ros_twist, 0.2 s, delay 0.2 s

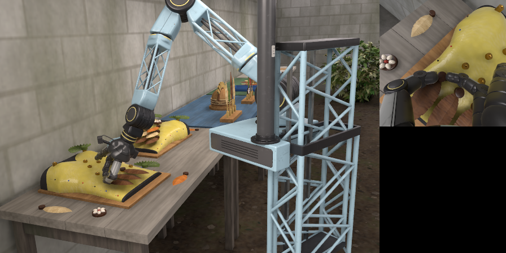R 470 509 871, 34 44 -83, 91 -38 17, 16, tips 0 -22 158, 30 123 159, 0 17 161, -30 123 158. Base. Camera -791 1042 1399, 77 -58 -25, -61 -79 -4

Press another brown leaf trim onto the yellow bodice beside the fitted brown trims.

twist: {linear: {x: 0.002, y: -0.002, z: -0.020}, angular: {x: 0.00, y: 0.00, z: 0.00}}
gripper: {position: 0.001}
thumb: {thumb_x: 0.000, thumb_y: 0.000, thumb_z: 0.000}
index: {index_x: 0.000, index_y: 0.000, index_z: 0.000}
middle: {middle_x: 0.000, middle_y: 0.000, middle_z: 0.000}
ring: {ring_x: 0.000, ring_y: 0.000, ring_z: 0.000}
cmd_vel: {linear: {x: 0.000, y: 0.000}, angular: {z: 0.00}}
